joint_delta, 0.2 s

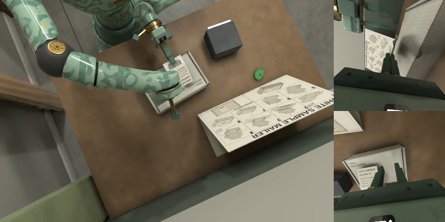R joints 105 11 -120 66 135 -82 77, 559 -86 150, 0 0 -100, -9 -100 0, 30. L joints 53 21 -98 113 0 -108 38, 463 12 134, 98 -12 -17, -17 3 -99, 0. Torso joints 392. Base. Camera 666 -173 1051, -7 6 -100, 60 80 1

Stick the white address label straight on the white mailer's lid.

R501500500501501499501500 L498419516420515496494500 T499 B500500500
